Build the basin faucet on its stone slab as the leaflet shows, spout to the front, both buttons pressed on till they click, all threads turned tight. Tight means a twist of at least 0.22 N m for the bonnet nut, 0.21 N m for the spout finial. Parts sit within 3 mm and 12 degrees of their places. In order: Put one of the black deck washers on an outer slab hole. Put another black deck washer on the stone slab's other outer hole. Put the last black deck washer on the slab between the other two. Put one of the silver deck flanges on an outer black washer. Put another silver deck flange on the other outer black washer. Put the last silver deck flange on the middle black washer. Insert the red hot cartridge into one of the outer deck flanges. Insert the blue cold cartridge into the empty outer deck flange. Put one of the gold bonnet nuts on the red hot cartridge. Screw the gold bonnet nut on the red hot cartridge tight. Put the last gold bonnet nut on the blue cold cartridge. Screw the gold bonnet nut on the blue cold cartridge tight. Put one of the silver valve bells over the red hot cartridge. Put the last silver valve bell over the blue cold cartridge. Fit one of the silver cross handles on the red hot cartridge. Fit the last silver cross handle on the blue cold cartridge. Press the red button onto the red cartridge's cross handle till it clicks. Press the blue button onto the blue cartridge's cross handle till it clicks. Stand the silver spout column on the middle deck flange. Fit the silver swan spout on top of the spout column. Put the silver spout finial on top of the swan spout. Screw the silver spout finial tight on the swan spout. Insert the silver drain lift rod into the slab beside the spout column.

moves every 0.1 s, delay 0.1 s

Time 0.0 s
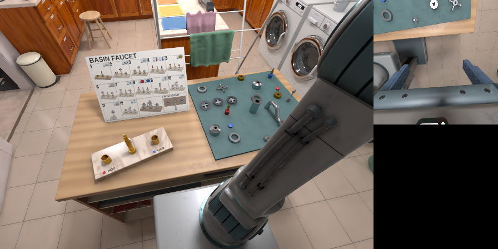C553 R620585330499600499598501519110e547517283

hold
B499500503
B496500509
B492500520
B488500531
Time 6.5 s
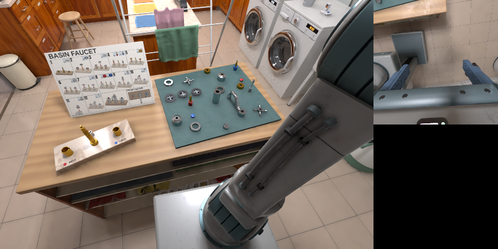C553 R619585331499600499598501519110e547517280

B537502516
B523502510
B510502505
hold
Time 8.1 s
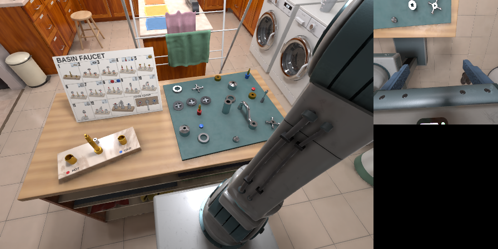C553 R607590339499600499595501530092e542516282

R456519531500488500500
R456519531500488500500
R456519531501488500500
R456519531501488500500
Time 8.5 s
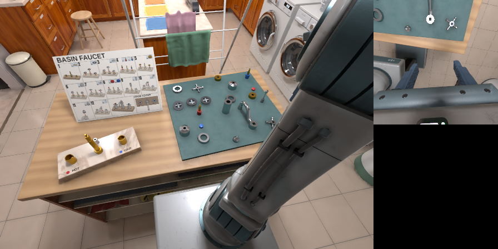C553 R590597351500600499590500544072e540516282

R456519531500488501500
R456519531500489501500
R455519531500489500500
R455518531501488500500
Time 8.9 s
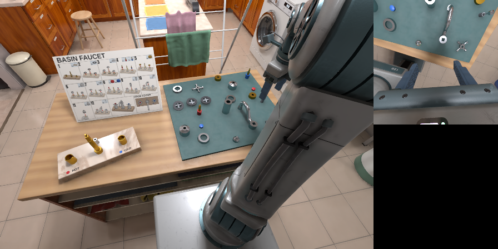C553 R572606364500600499581501559072e540517287

R456519531501488500500
R456519531500488501500
R456519532500488501500
R456519531501488500500
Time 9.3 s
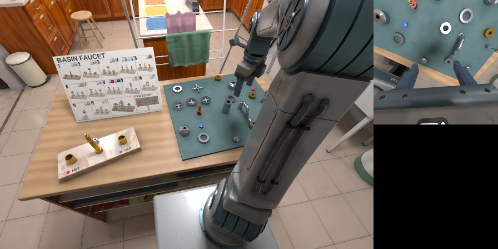C553 R553614377500600499569501573072e541519296

R456519531501489500500
R455519530500489500500
R456519531500489500500
R456519531501488500500
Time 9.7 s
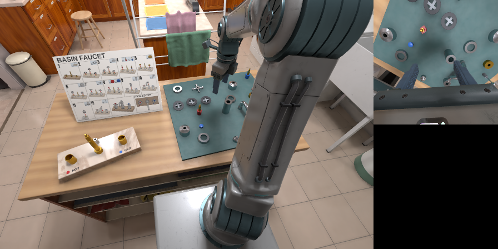C553 R534622390500600499556501583072e540523310

R456518531501488501500
R456519531501488501500
R458520529500489500500e491523535
R468521522500492500500
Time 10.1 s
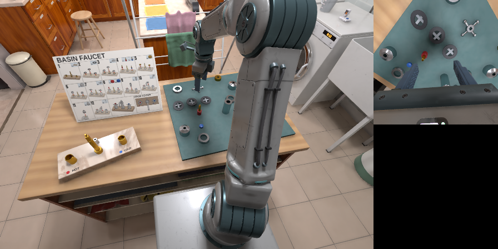C553 R515630403500600499540501592072e537531325

R480521514501495500500
R492513507501497500500
R497504502
hold
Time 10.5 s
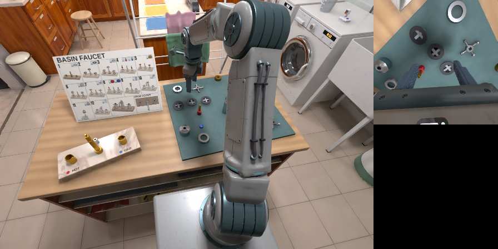C553 R507637408500600499533500594072e534538335

hold
hold
R502511499
R503523499
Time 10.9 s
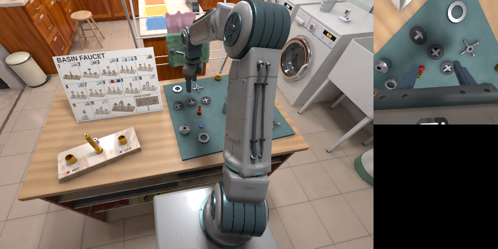C553 R507637408500600500533500594072e534538335

R503532499
R502533500
R501530499
R500524500
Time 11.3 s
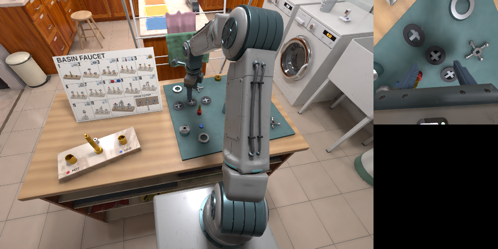C553 R508651408500600499533500594072e534542339

R500513500
hold
hold
R500500500
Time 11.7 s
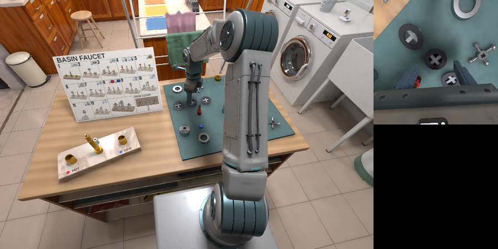C553 R508655408500600500533500594072e534545342

hold
R500504500
R500512500
R500517500
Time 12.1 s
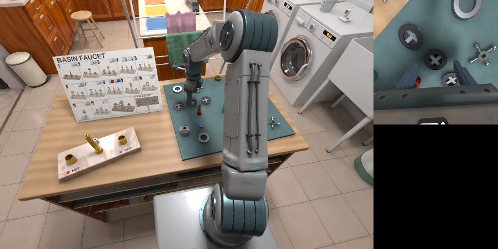C553 R508657408500600500533500594072e534545342

R500518500
R500514499500500500491
R500507500
R500502500
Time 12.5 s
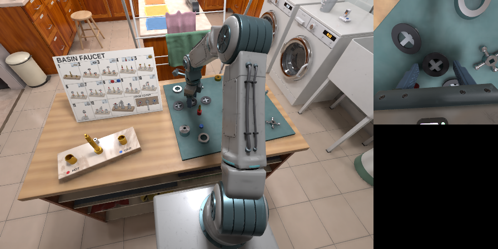C553 R508663408500600500533500594063e533548345

hold
R500500500500500500460
R500500500500500500460
R500500500500500500490
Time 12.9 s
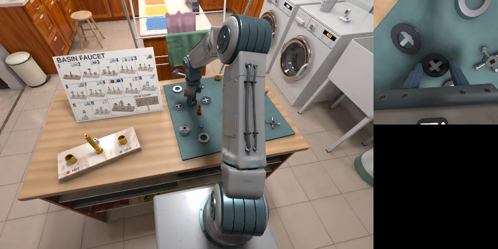C553 R508664408500600500533500594054e533549345

R500500500499500500490
R500500500499500500490
hold
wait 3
R500490500
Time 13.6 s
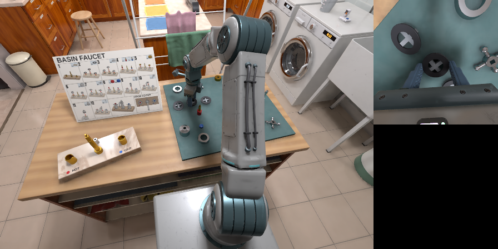C553 R508664408500600499533501594054e533549345

R498479498
R487473489501503500500
R475475479500505500500
R464481471500506500500
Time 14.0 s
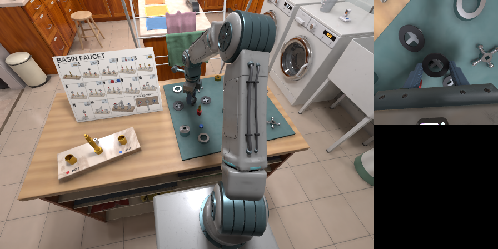C553 R506657406500600499535501594054e532545341

R459487467500507500500
R458490465500508500500
R457491464499508500500
R457491464499508500500
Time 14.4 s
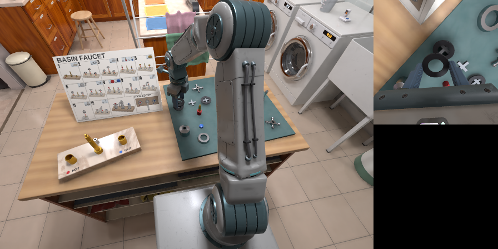C553 R490650393501600500544500590054e524537332

R457491464499507500500
R457490465500507500500
R458490465500508501500
R458491464500508501500
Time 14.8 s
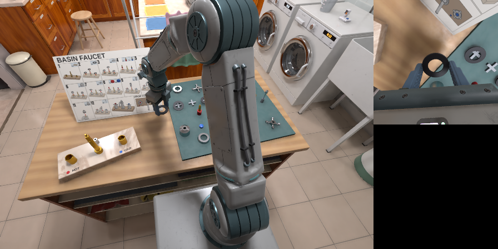C553 R472646378501600499554500584054e515532324

R457491465500508500500
R457491465499507500500
R457491465499507500500
R458490465500508500500
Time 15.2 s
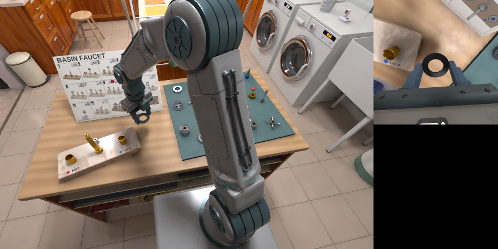C553 R452642361501600499565500576054e505530316

R459492465500508500500
R466501472499506500500
R476510481499504501500
R488517490
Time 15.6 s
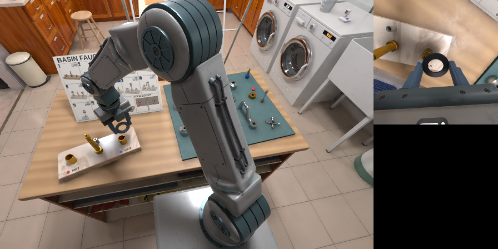C553 R437640349501600499572500570054e499531313

R497519496
R501513500500500500500
hold
R500500500
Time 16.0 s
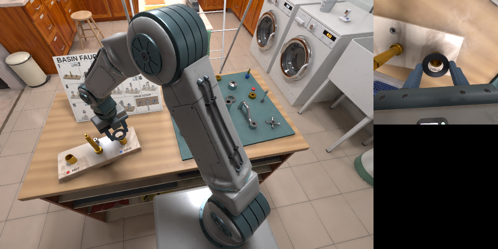C553 R434647346501600499573501568054e495533314

hold
hold
R501502500501500500500
R501504499502500500500
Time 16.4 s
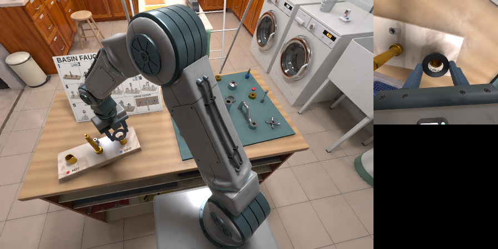C553 R434647346501600499573500568054e495533314

R501505499
R501505500
R501506500
R500506500
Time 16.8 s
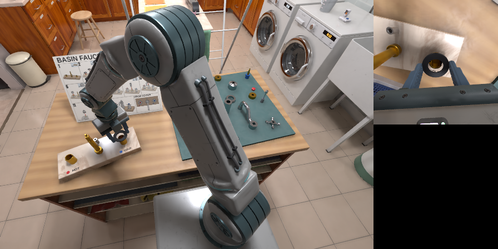C553 R435649346501600500573499569054e494534314

R500506500
R500506500
R500506500
R500505500
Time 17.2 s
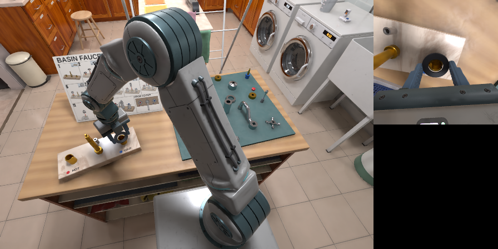C553 R434652346501600500573499568054e493535315

R501505500
R500506500
R500506500
R500505500
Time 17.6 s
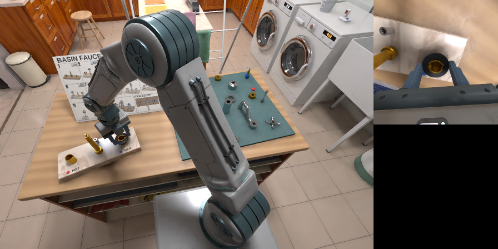C553 R434654345501600500573499568054e492536315

R500505500
R500505500
R500506500
R500506500
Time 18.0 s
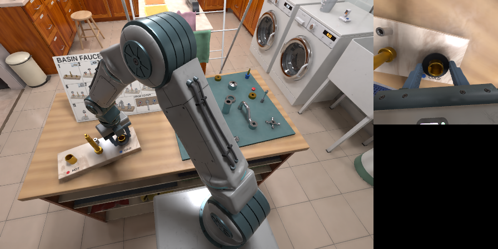C553 R435656346501600500573499568054e491537316

R500505500
R500505500
R500505500
R500505500
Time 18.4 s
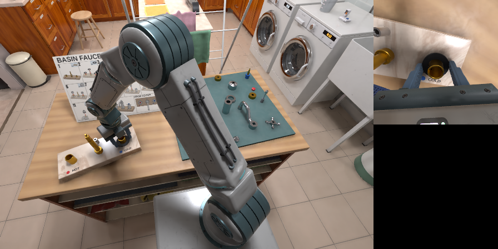C553 R435659346501600500573499569054e490538317

R500503500
hold
hold
R500500500500500500513
hold
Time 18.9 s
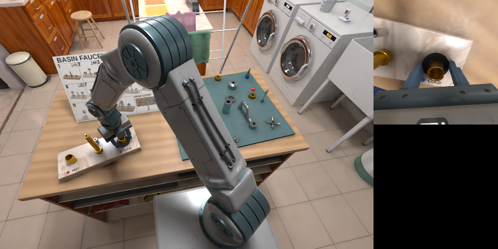C553 R435660346501600500573499569054e489538317

hold
hold
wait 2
R501489500
R501476500
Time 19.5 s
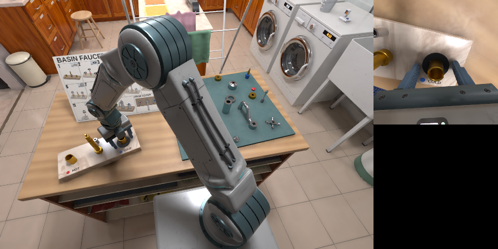C553 R435660346501600500573499569067e489538317

R502462501
R505456505500499500500
R517463516500498500500
R528477527500497500500
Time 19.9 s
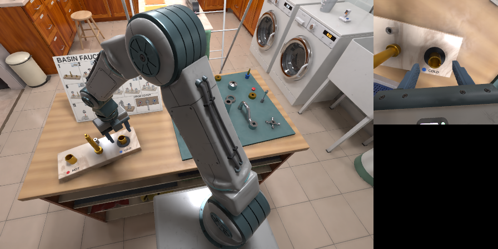C553 R435646347501600501572499569067e496532313

R535493534500496500500
R537504536500495500505
R538509536499495500500
R538510536500496500500
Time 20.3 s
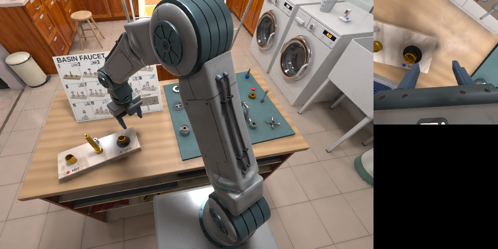C553 R449641359500600501568499573071e504530315

R538509536500496500500
R538509536500495499500e518508521
R538509537500495500500
R538510537500495500500
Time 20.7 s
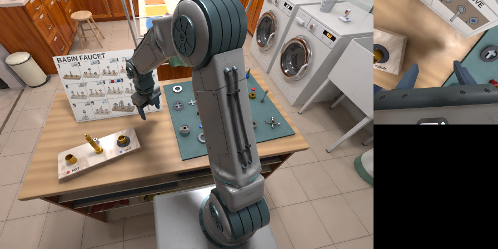C553 R465645375500600500563500578072e512533323

R537509535500496500500
R537509536500496500500
R537509536500496500500
R535510533500496499500
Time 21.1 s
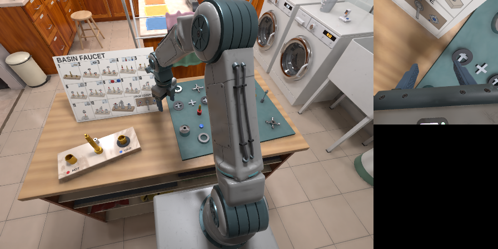C553 R481649390500600499558501582072e519537332

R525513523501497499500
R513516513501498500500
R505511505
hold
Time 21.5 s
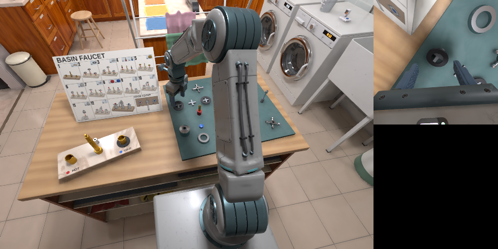C553 R491654401500600499554501584072e524542339

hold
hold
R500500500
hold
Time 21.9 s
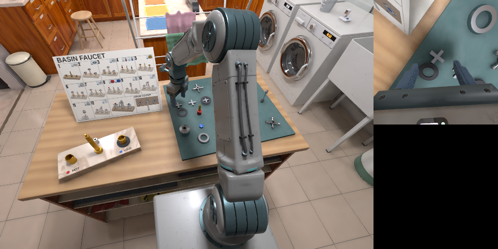C553 R492656401500600500554500584072e524543339

R503501495500503499500
R507502485501509499500
R509502479502513499500
R509501480502512499500
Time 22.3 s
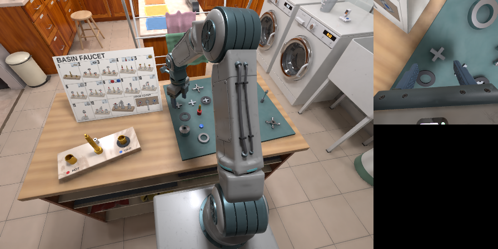C553 R493656397501600501561499580072e523540336

R507501487501508499500
hold
hold
hold
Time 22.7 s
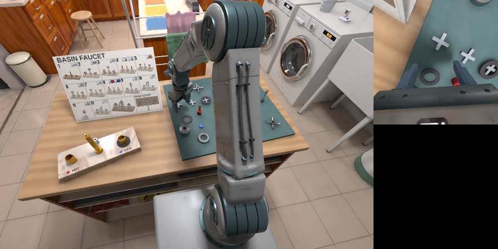C553 R496656392502600502568497573072e523538333

hold
R505498490499504501500
R510495480499509501500
R515493472499512501500
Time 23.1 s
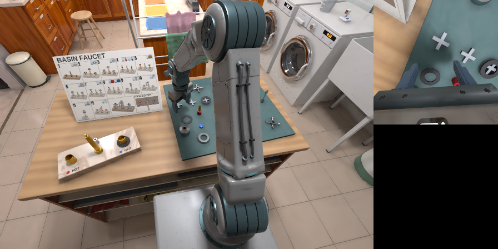C553 R497656391502600501570498572072e523537332

R516495469498513502500
R512503479498510502500
R505509490
R501508498
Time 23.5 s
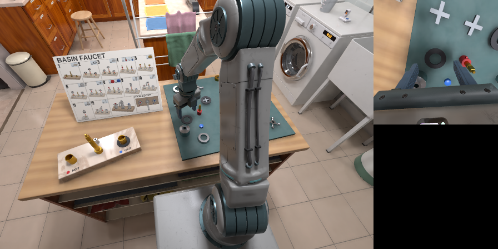C553 R502655380500600500581501559072e526531326

R500503500
hold
hold
R499508501
